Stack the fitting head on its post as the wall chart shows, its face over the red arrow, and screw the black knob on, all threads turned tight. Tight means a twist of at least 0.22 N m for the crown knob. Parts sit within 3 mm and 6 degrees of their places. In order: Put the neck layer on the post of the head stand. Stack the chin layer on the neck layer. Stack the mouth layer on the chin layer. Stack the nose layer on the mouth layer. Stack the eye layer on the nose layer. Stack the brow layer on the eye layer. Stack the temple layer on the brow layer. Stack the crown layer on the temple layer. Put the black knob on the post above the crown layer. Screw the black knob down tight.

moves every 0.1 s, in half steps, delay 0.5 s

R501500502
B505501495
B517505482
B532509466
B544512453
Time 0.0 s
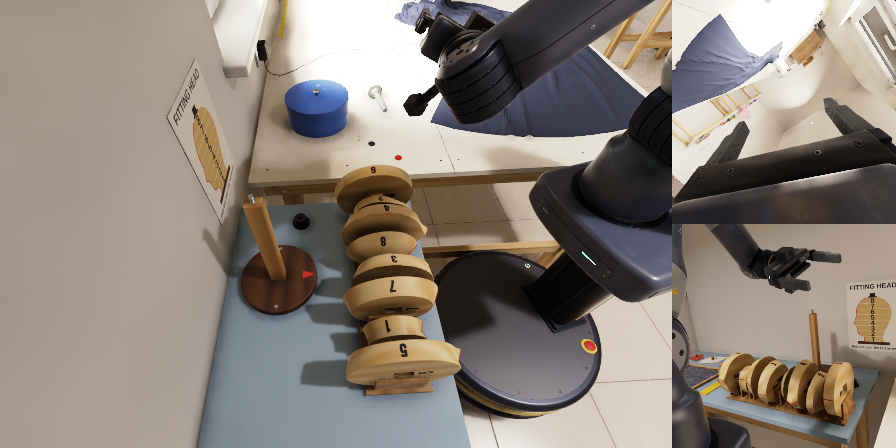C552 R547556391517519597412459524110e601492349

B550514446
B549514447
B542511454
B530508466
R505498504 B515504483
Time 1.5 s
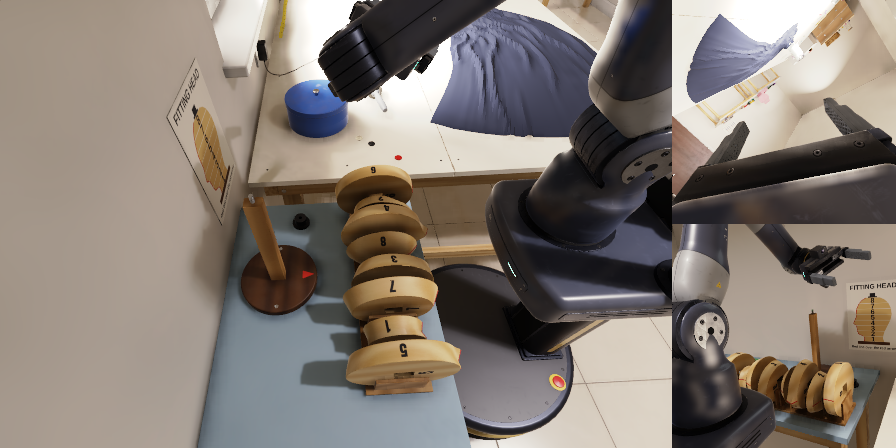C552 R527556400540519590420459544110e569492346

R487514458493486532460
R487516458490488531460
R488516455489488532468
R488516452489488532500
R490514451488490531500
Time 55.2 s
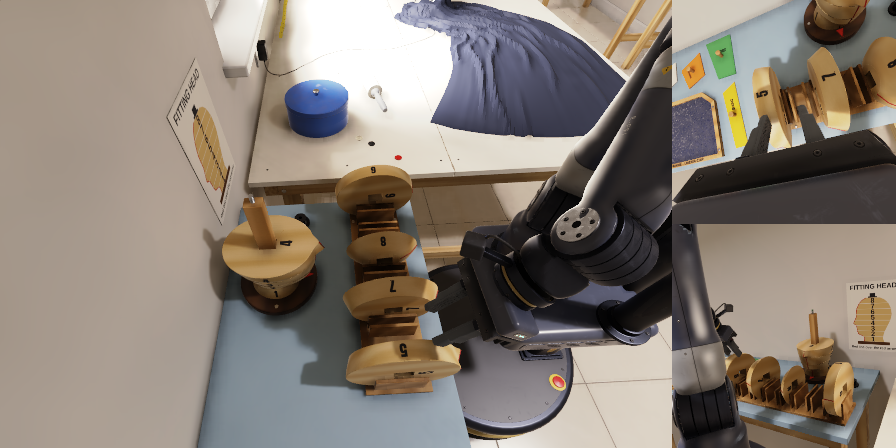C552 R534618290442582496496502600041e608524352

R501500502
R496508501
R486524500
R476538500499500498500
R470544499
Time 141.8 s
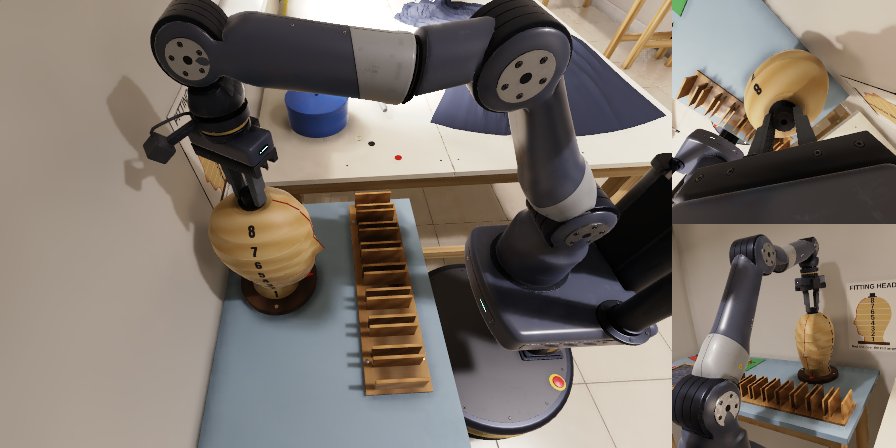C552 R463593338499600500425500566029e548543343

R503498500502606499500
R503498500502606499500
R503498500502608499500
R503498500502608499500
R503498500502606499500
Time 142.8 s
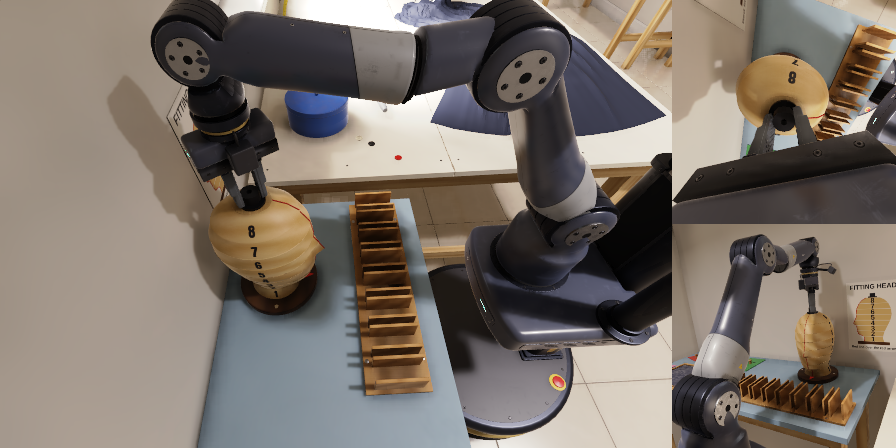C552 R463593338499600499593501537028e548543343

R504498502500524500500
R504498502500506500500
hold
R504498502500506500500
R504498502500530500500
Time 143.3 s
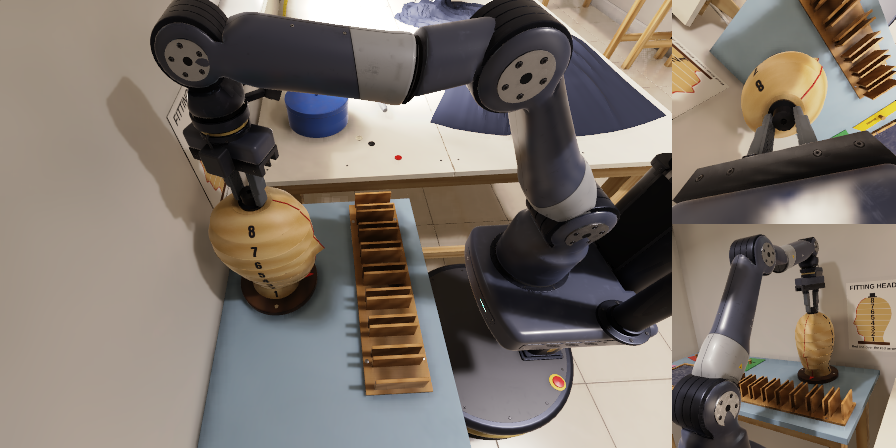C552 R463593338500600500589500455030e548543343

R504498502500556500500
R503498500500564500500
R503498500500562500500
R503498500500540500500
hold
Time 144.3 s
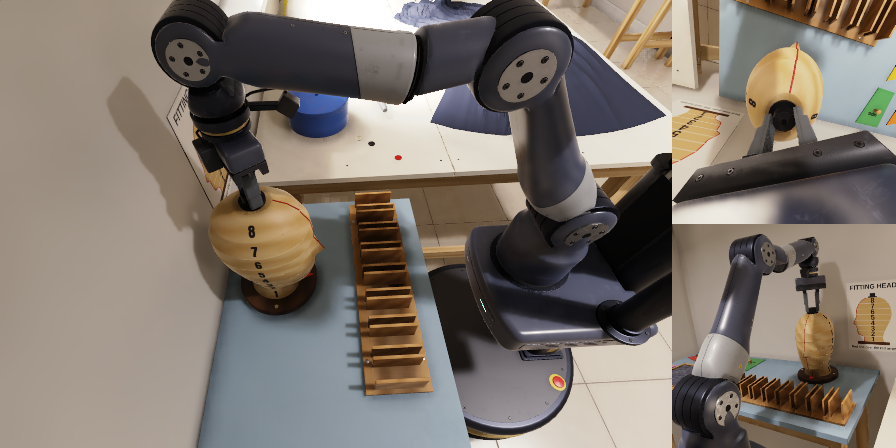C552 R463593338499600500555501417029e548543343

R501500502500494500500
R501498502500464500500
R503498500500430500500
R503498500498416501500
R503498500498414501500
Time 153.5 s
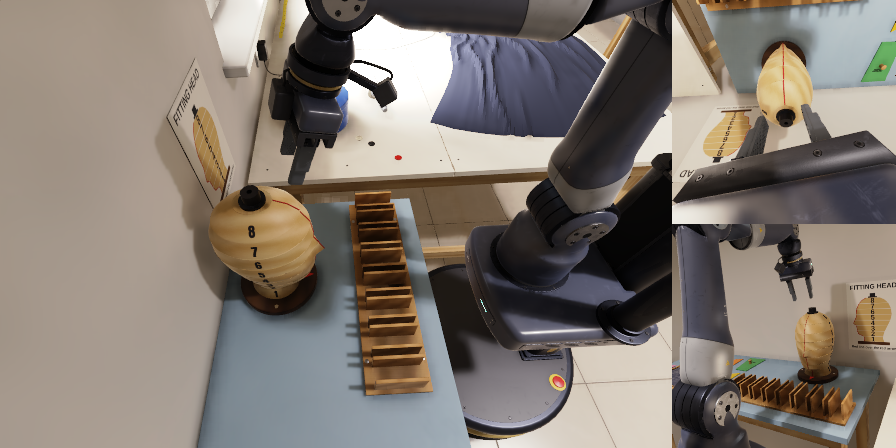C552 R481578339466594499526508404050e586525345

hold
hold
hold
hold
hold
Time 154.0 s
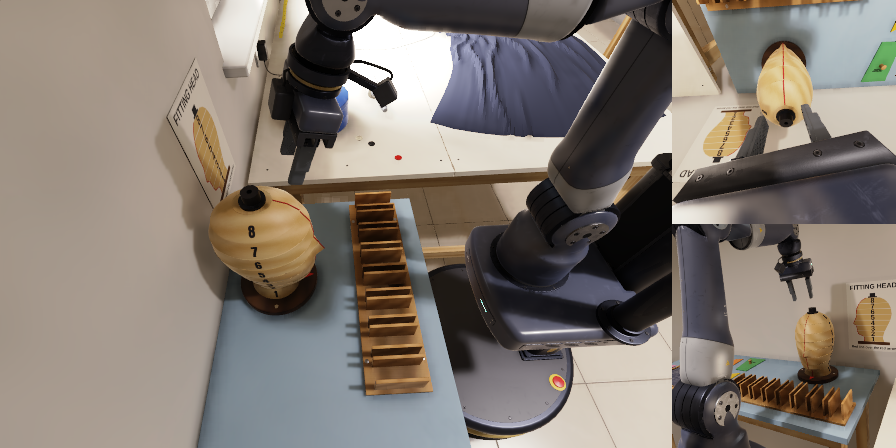C552 R481578339466594499526508404050e586525345

done
